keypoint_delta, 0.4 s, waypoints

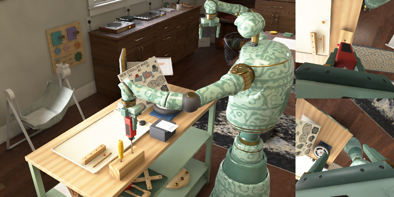R 395 600 1978, 0 100 0, 98 0 20, 110. L -109 814 1235, 0 100 0, 77 0 -63, 42. Base. Camera 1050, -1 47 88, 100 3 0

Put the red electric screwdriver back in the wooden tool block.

R500500500 L500510500492499506508499493 B500500500
